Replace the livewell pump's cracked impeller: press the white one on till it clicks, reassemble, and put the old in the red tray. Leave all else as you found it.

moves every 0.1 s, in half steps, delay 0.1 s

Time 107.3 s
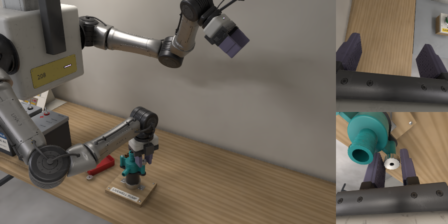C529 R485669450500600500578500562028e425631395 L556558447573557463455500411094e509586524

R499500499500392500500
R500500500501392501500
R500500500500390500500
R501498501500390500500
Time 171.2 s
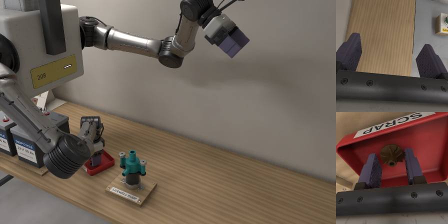C529 R429700488500600500440499580044e433632409 L556558447573557463455500411094e509586524

hold
R503488500
R506464497
R514438494e522464488
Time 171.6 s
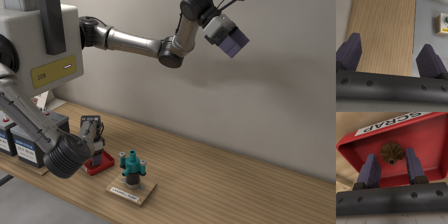C529 R430698488500600500440499580044e434631409 L556558447573557463455500411094e509586524

R521416489
R528404488
R528402485
R525410488
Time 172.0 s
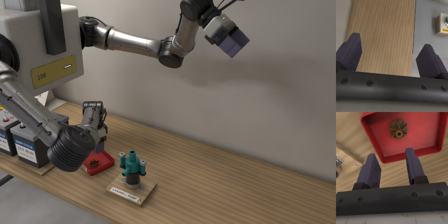C529 R435679485500600501440499580044e439622405 L556558447573557463455500411094e509586524

R522426491
R514452494
R506478497e508480497
hold
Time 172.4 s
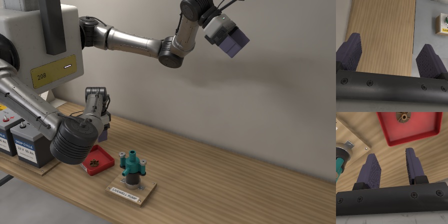C529 R438665483500600501440499580044e442613402 L556558447573557463455500411094e509586524

hold
hold
hold
hold
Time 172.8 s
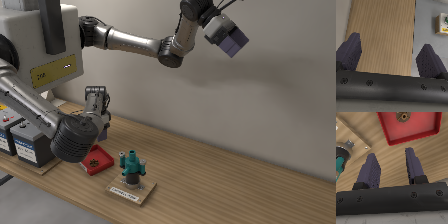C529 R438665483500600500440499580044e443611402 L556558447573557463455500411094e509586524

hold
hold
hold
hold
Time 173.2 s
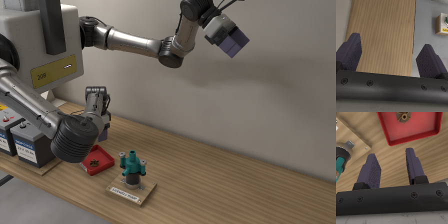C529 R438665483500600500440499580044e443611402 L556558447573557463455500411094e509586524

done
